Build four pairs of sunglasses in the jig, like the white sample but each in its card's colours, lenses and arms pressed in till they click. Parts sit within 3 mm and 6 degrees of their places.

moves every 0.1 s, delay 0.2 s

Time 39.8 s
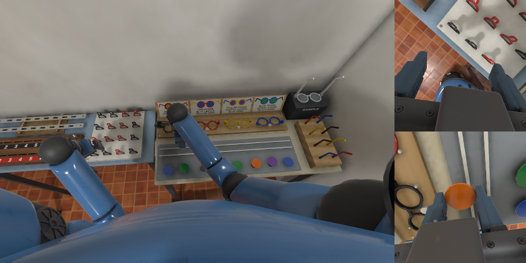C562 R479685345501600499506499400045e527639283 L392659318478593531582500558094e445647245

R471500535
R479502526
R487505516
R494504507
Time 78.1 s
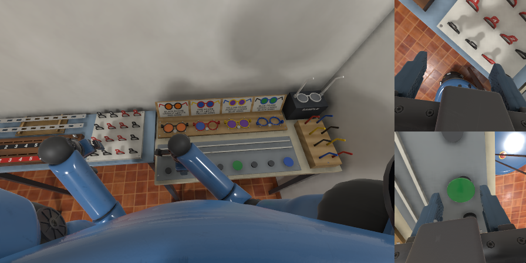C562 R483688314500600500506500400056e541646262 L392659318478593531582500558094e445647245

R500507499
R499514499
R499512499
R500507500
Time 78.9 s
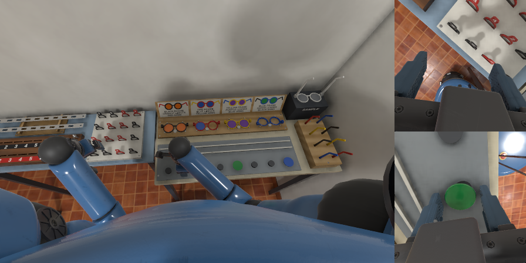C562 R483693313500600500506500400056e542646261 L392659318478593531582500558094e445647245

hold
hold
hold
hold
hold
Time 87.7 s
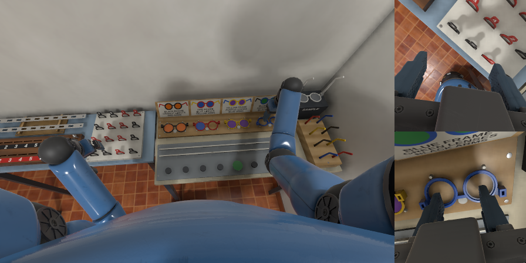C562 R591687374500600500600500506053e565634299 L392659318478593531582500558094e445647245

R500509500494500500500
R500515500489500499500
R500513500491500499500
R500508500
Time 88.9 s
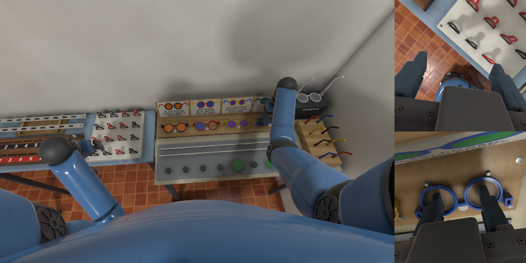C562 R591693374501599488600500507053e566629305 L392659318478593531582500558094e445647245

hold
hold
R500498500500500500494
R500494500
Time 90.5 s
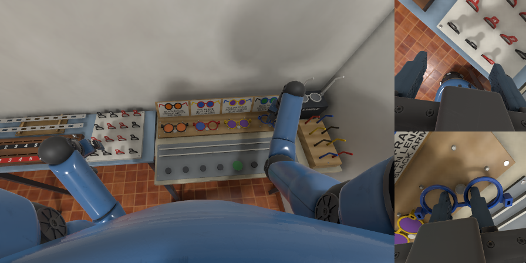C562 R591687369500600500578500437030e565636294 L392659318478593531582500558094e445647245

R500500500500555500500
R500500500500554500500
R500500500500554500500
R500500500500555500500
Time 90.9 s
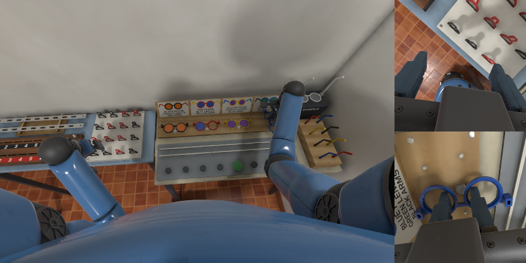C562 R591687369500600500506500400030e565636295 L392659318478593531582500558094e445647245

R500499500500555500500
R500499500500554500500
R500500500500554499500
R500500500500551499500
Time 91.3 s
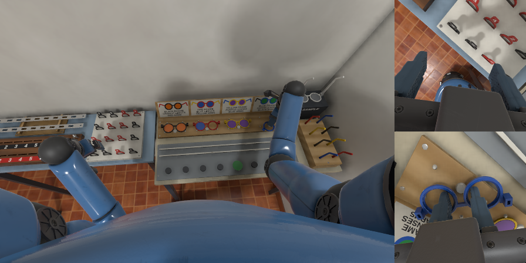C562 R591687370500600500431499428030e565636295 L392659318478593531582500558094e445647245

R500500499500544500500
R500500499500527500500
hold
R500499500
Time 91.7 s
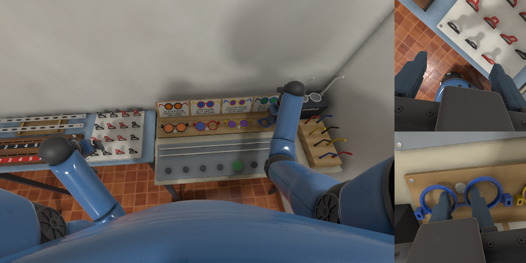C562 R591687369500600500401500490030e565636295 L392659318478593531582500558094e445647245

hold
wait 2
R499503507
R499506512
R499509511500501500500
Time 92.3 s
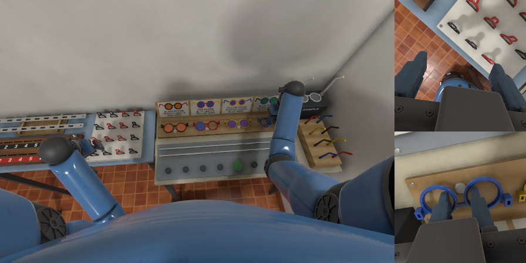C562 R591687370500600500400500493030e565635296 L392659318478593531582500558094e445647245

R499510507
R499509503501500500500
R499508501
R500506500
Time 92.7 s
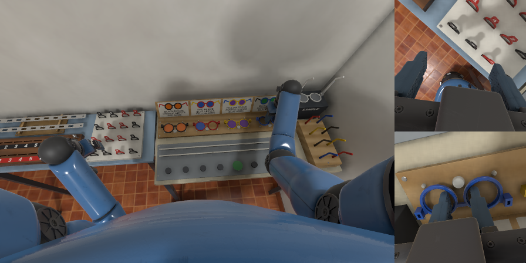C562 R591691374500600499400500494030e565634298 L392659318478593531582500558094e445647245

R500505499500500500514
hold
hold
hold
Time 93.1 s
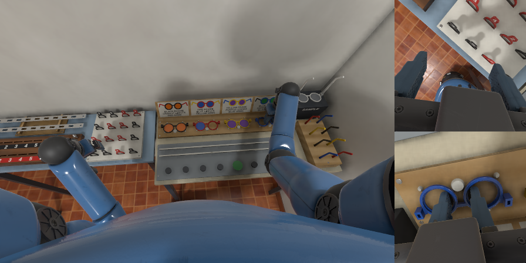C562 R591694374500600500400500494030e565634298 L392659318478593531582500558094e445647245

hold
hold
hold
hold
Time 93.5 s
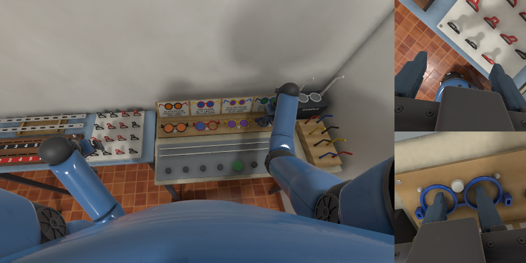C562 R591694374500600500400500494044e565634298 L392659318478593531582500558094e445647245

R500490500
R500481500500499500512
R500481498500492500500
R501487494500485500500
R503492489500482500500
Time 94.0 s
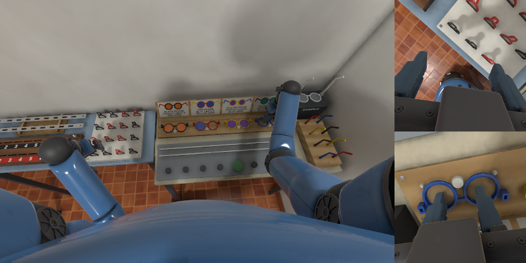C562 R591690374500600500400500493044e565634298 L392659318478593531582500558094e445647245

R504495484500481500500
R505497478499481500500
R506499473499482500500
R506500471500482500500
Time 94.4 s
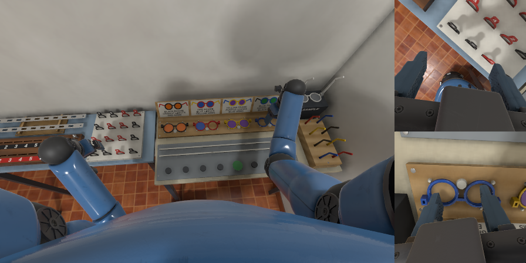C562 R592685369500600501405500468056e565636294 L392659318478593531582500558094e445647245

R506500471500482500500
R506500470500481500500
R507500470500481500500
R507500470499482500500
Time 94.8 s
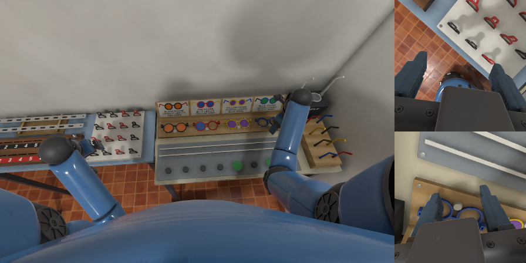C562 R595685356500600500420500440056e563642282 L392659318478593531582500558094e445647245

R507500470499482500500
R506500471500481500500
R506500471500481500500
R507500470499482500500
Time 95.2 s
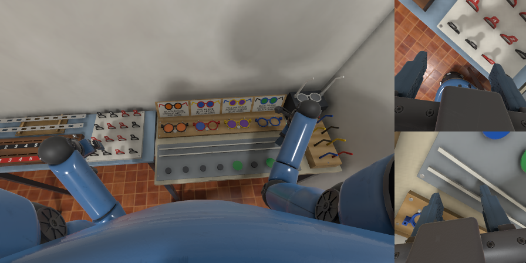C562 R598685342500600500440500420056e560644272 L392659318478593531582500558094e445647245

R507500470499482500500
R506500472500482500500
R505500474500481500500
R504502479500481500500
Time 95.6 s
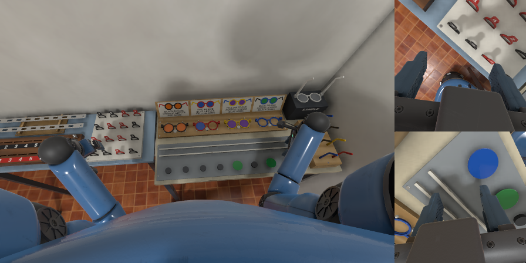C562 R600685331500600500462500407056e558646266 L392659318478593531582500558094e445647245

R504504484499482500500
R503506490499482500500
R502506495500483499500
R500504498500489499500
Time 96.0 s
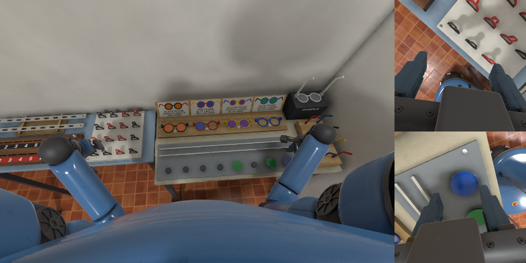C562 R602686321500600500493500400056e555647259 L392659318478593531582500558094e445647245

hold
hold
R500500500
R500501500
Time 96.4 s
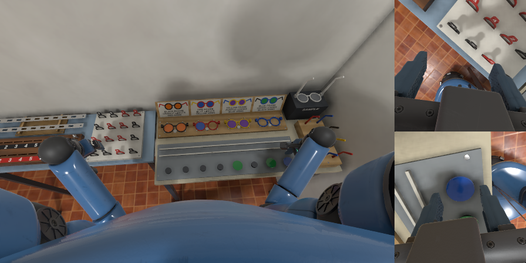C562 R602688320500600500507500400056e554647258 L392659318478593531582500558094e445647245

R501507500
R501513499
R501512499
R501507500
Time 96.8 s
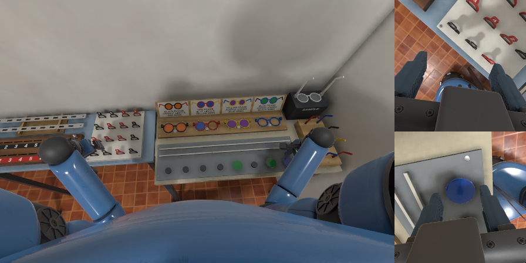C562 R603690320500600500506500400056e554647258 L392659318478593531582500558094e445647245

R500503500
hold
hold
R500499500500500500484
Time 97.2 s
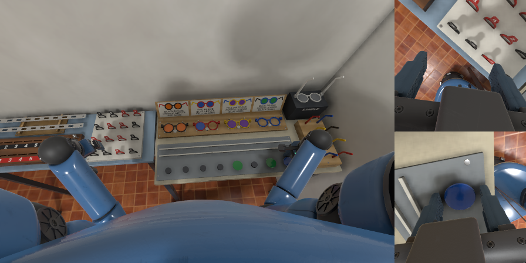C562 R603693320500600500506500400056e553647258 L392659318478593531582500558094e445647245

hold
hold
hold
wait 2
R500498501
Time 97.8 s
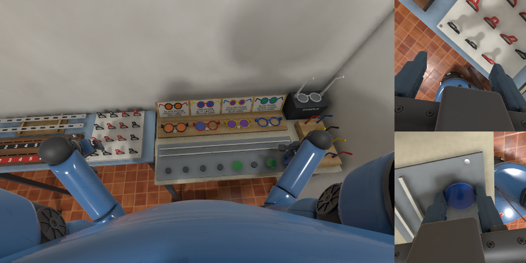C562 R603693320500600500506500400045e553647258 L392659318478593531582500558094e445647245

R499489501500500500495
R496480502
R488481507
R479487512
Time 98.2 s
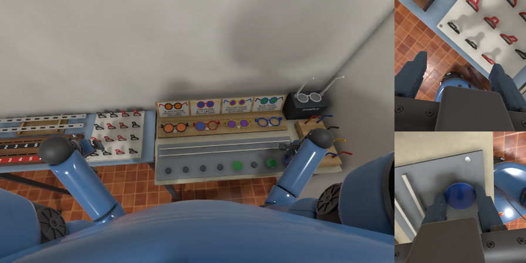C562 R602690320501600500506500400045e554647258 L392659318478593531582500558094e445647245

R468493518
R460498523500500501500
R457500525
R456500525
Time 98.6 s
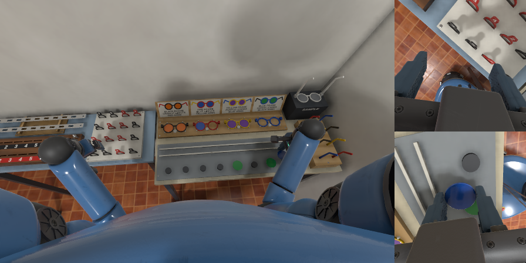C562 R591685326501600500506499400045e553647259 L392659318478593531582500558094e445647245

R456500525
R456500525
R456500525
R456500526
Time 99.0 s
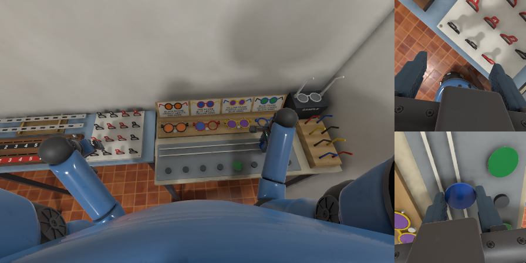C562 R572685338501600499506499400045e553646262 L392659318478593531582500558094e445647245

R456500526
R457500526
R457500526
R456500525
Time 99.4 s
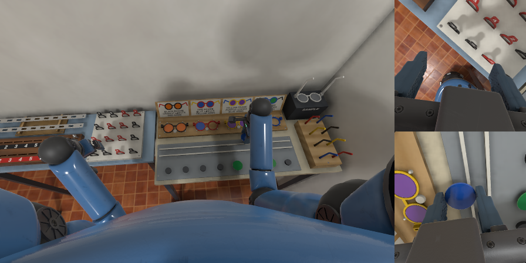C562 R553685349501600499506499400045e551645270 L392659318478593531582500558094e445647245

R456500525
R457499525
R459499524
R463500522
